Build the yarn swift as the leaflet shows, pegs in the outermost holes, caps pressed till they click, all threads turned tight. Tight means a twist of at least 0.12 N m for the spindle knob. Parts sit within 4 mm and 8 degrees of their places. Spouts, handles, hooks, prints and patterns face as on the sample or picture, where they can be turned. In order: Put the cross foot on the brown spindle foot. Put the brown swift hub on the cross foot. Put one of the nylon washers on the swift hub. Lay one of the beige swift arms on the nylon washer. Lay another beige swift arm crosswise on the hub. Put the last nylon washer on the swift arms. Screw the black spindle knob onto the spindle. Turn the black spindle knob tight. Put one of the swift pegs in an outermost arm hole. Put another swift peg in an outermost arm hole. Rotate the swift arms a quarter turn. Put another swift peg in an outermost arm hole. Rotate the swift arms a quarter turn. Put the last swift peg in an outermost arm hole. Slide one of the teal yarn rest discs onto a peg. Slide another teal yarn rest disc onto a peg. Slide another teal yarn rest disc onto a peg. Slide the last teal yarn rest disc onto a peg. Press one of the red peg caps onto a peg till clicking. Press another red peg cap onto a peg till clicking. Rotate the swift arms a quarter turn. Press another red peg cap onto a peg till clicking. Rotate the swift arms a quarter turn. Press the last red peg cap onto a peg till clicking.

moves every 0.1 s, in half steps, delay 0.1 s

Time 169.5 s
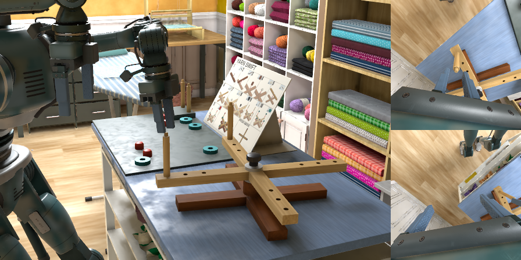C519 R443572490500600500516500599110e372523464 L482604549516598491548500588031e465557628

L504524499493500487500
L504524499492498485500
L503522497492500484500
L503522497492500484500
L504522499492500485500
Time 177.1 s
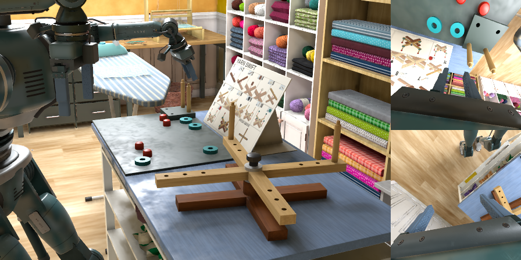C519 R443572490500600500516500599110e372523464 L493616739538591519454500589035e398570716

L489534532500488500500e498508500
L497520511
L499506504
hold
hold
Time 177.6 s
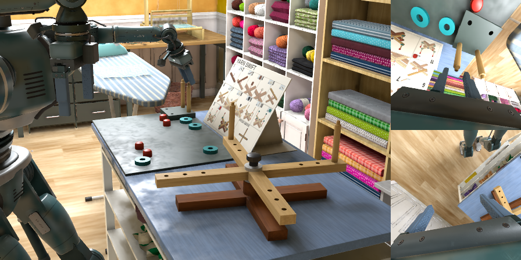C519 R443572490500600500516500599110e372524464 L491621743537591521449500586035e398571716

L500514498
L500530498
L500540498
L500542498
L501538498
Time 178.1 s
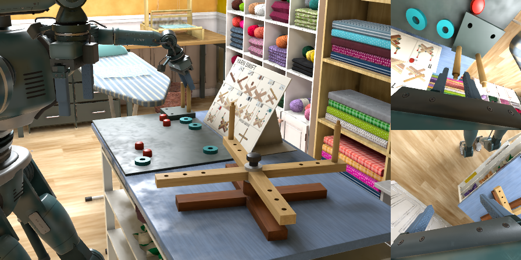C519 R443572490500600500516500599110e372524464 L491628743536591521450500586035e398571716

L500532500
L500518500
hold
L500500500
L500500500500500500465
hold
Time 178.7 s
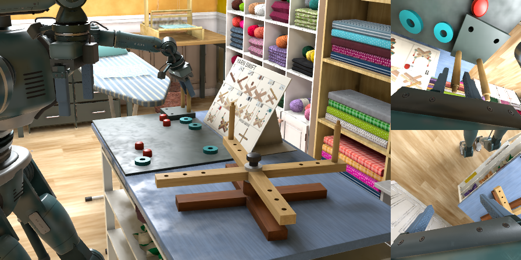C519 R443572490500600500516500599110e372524464 L491633743536591521450500586035e399571716

hold
hold
hold
hold
L500496500
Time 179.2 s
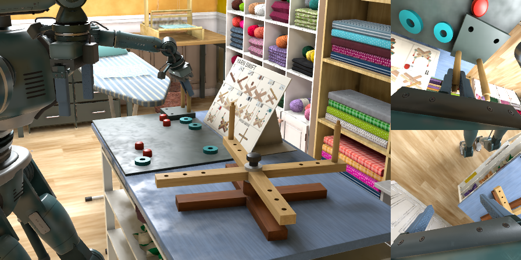C519 R443572490500600500516500599110e372524464 L491633743536591521450500586016e399571716

L500480500
L500460500
L500440494500502500500
L500430484500504500500
L499434453500510500500
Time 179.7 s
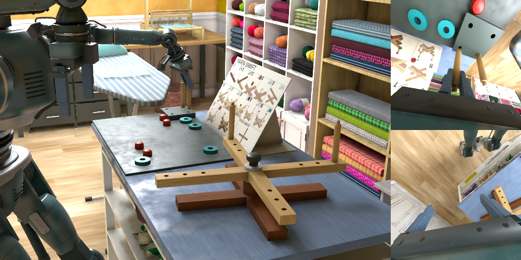C519 R443572490500600500516500599110e372524464 L491623742537591521450500587016e398571716

L497448420500516500500
L496464400500520500500
L498480391500520500500
L497490387500518500500
L495494388500516498500e504504501
